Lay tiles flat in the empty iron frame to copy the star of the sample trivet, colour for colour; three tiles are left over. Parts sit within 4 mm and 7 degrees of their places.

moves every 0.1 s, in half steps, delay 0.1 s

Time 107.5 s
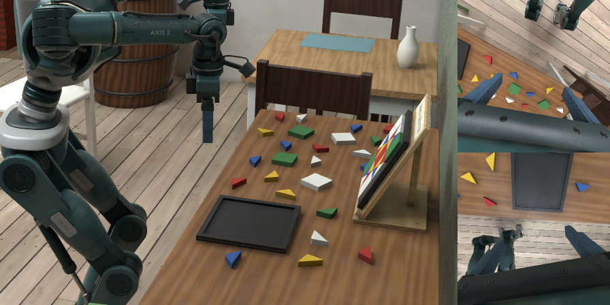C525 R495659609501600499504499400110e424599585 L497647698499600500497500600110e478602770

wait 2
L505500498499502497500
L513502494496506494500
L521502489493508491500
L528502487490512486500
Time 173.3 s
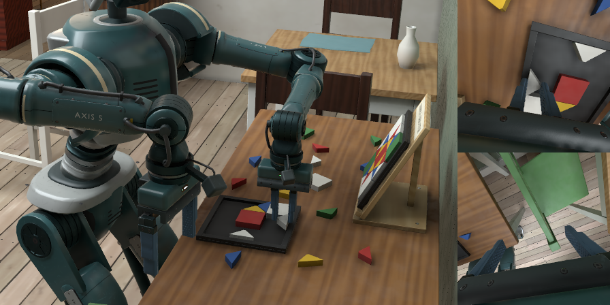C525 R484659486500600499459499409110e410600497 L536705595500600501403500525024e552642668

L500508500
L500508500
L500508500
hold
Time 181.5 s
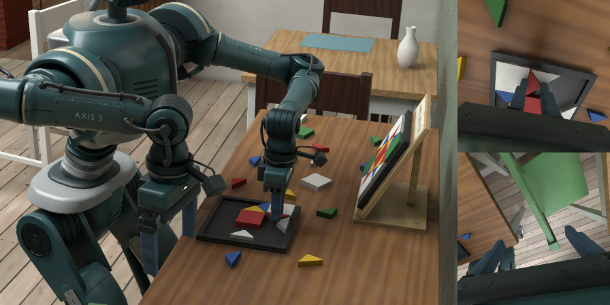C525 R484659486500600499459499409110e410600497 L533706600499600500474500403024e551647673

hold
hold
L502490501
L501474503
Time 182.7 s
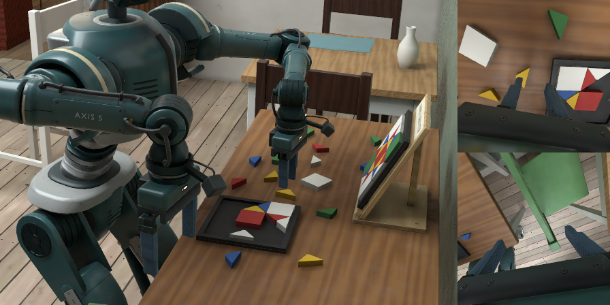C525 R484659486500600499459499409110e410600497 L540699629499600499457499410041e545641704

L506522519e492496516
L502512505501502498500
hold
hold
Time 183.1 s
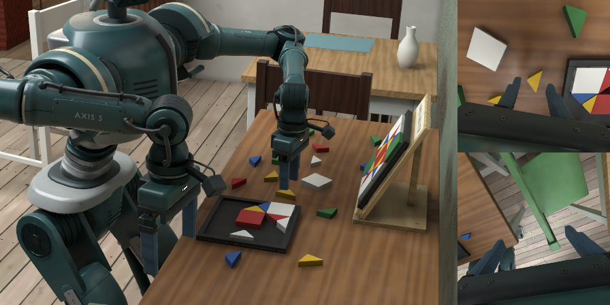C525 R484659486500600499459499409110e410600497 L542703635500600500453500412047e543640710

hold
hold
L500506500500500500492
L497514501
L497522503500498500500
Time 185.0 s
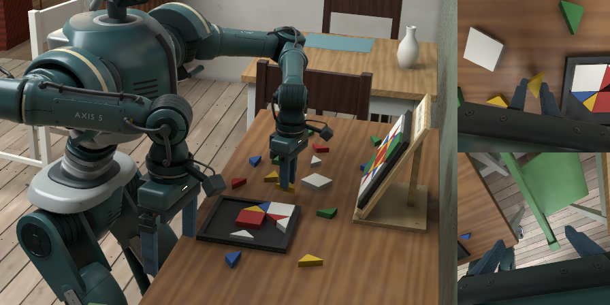C525 R484659486500600499459499409110e410600497 L541704634500600500451500413024e544640708

L477484428500572500500
L476494425500574500500
L476498425500574500500e524496417
L476500425500576500500
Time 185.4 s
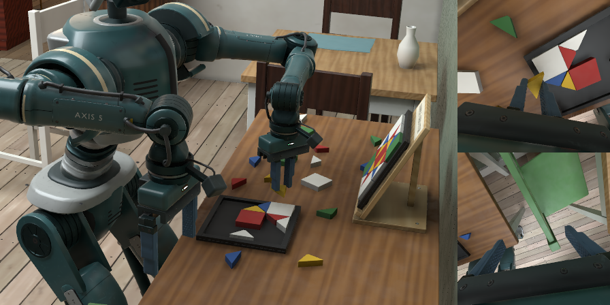C525 R485659486500600499459499409110e410600497 L536698619500600500412500452024e550640692

L476502425500574500500
L478504432500568500500
L481508442498560499500
L487514459498542499500
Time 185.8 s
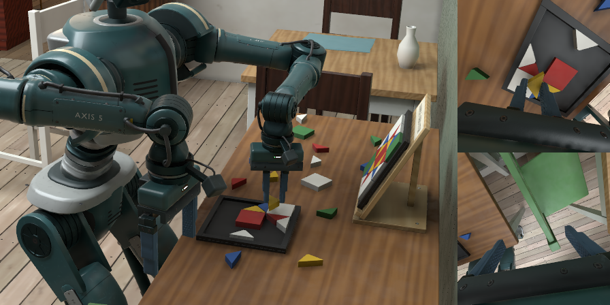C525 R484659486500600499459499409110e410600497 L531699603500600501400500504024e553640675

L493516478500524500500
L497510490
hold
hold
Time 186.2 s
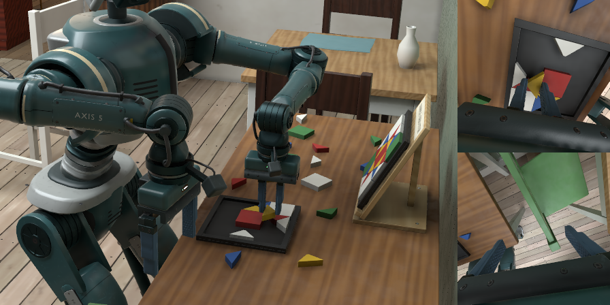C525 R485659486500600499459499409110e410600497 L529701597500600501403500525024e553641668

L500500500
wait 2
L500502500
L499506497499502502500
L497508497
L499508497
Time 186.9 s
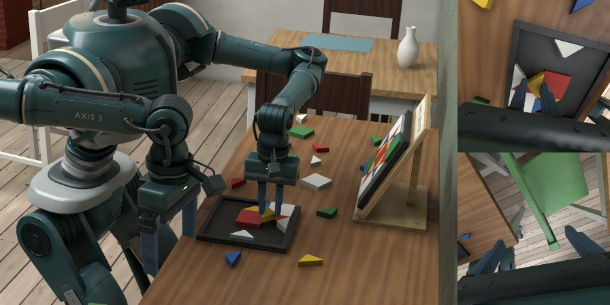C525 R484659486500600499459499409110e410600497 L529702597499600500403499526024e553641668

L500508500
L500506500
L499506502
L501506504
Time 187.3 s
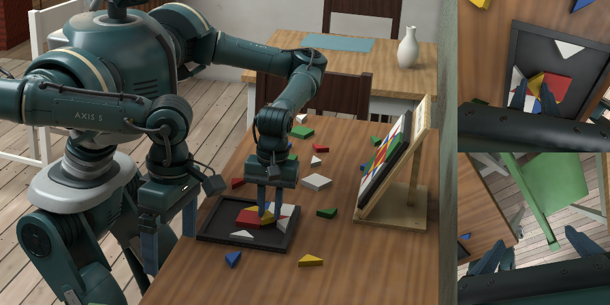C525 R484659486500600499459499409110e410600497 L528704597499600500403499526024e552642668

L501506504
L499506502
L500508500
L500508500
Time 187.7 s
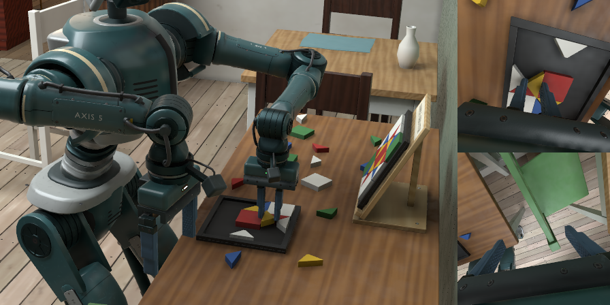C525 R484659486500600499459499409110e410600497 L528705597499600500403499526024e552643669

hold
hold
hold
L500500500500500500510
L500500500500500500507
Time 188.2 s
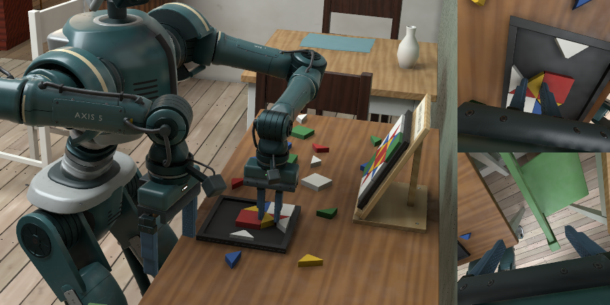C525 R484659486500600499459499409110e410600497 L528706597499600500403499526024e552643669

hold
hold
L499490497
L498472495499500497500
L482464474499502497500
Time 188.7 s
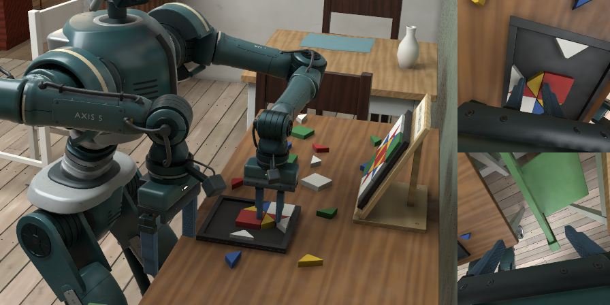C525 R485659486500600499459499409110e410600497 L528705597499600500403499526031e552643668

L459468443501506498500
L439478414501510498500
L430490400500512500500
L430502400500510500516
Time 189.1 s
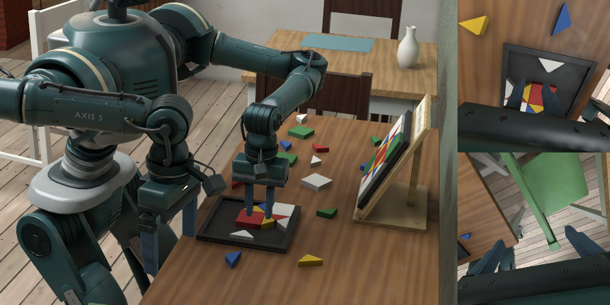C525 R485659486500600499459499409110e410600497 L523699589500600500404501529031e551641655

L433512408500510500500
L447520428500508500500
L469526457
L488522481
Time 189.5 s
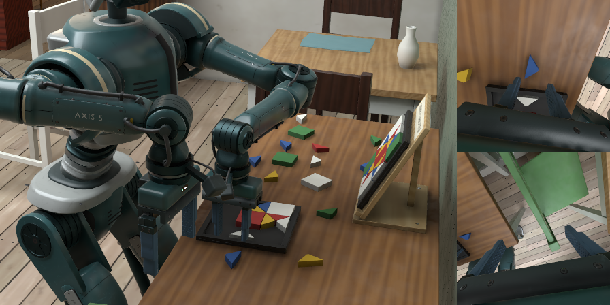C525 R484659486500600499459499409110e410600497 L507701567501600501407500537047e542642633

hold
L500504500
hold
hold
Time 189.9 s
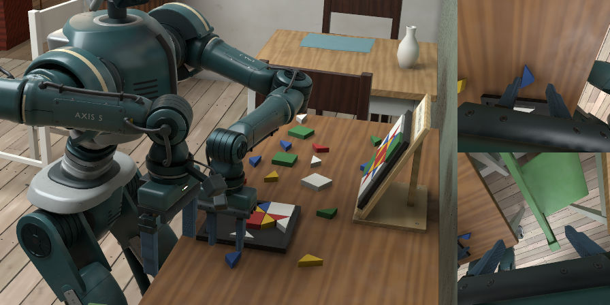C525 R484659486500600499459499409110e410600497 L505703565501600500407500537047e540644631

hold
L507504498499502502492
L512512496
L512520496
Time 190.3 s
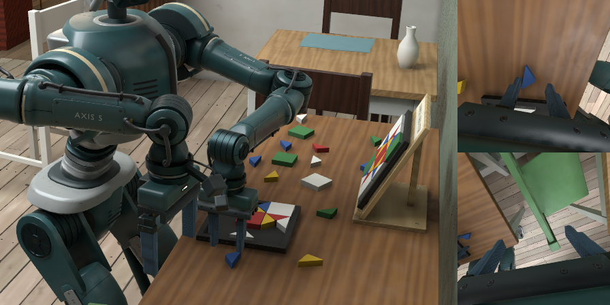C525 R484659486500600499459499409110e410600497 L506704564500600500407500538040e540644631

L510524495
L507520498
L503512499498500499480
L500506500
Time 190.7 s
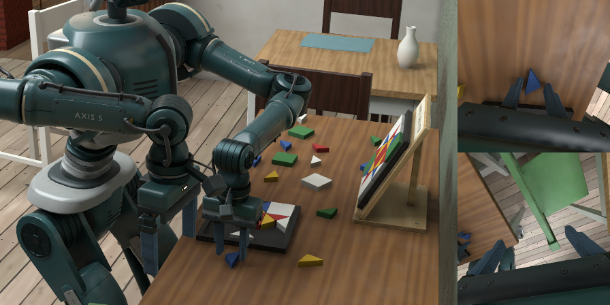C525 R484659486500600499459499409110e410600497 L508709564500600500407500538034e540646632

L500502500
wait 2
L500498500
L500494500
L500478500500502500500
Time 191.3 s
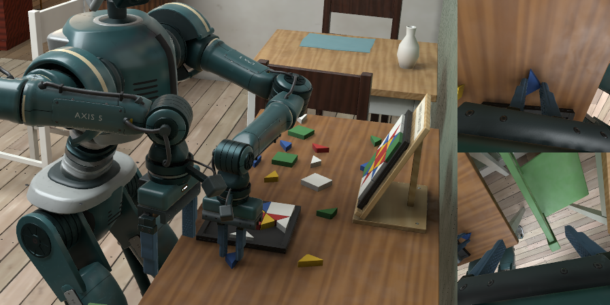C525 R484659486500600499459499409110e410600497 L508709564500600499407500538024e540646632

L504464506500508500500
L516458521500530500500
L529460536500554500500
L540472548501568498500
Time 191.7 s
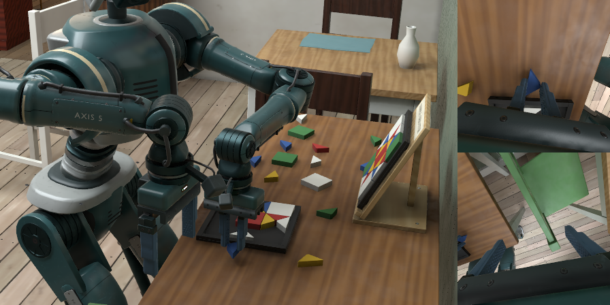C525 R484659486500600499459499409110e410600497 L509702566500600499412500547024e542643634

L544486554503576499500
L544494554503578499500
L544498554502578501500
L544502554500580500500
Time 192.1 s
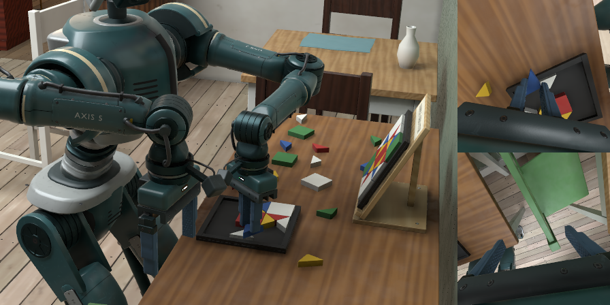C525 R484659486500600499459499409110e410600497 L518698576500600499448501585024e549638646

L544504554500580500500
L541506551501574498500
L535508545501564498500
L525512530501546498500
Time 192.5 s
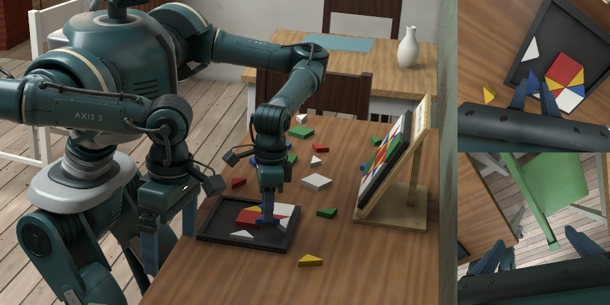C525 R485659486500600499459499409110e410600497 L528699588500600499503501600024e552636659

L515516516502526501500
L506512506502510501500
hold
hold
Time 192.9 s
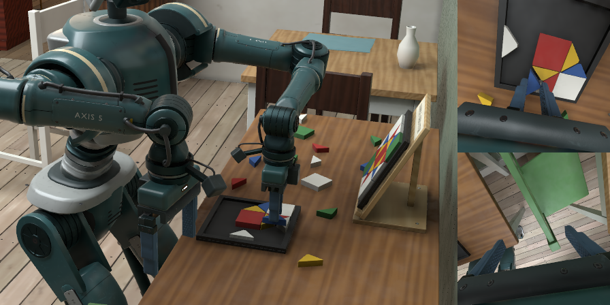C525 R485659486500600499459499409110e410600497 L531702592500600500525500597024e553636664

hold
hold
L500500500500502500500
L498504499
L498506499502500501500
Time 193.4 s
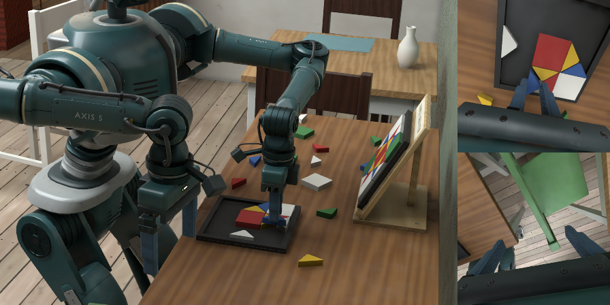C525 R484659486500600499459499409110e410600497 L531702592500600500526500597024e553636664

L498508499
L500508500
L500506500
L499506502
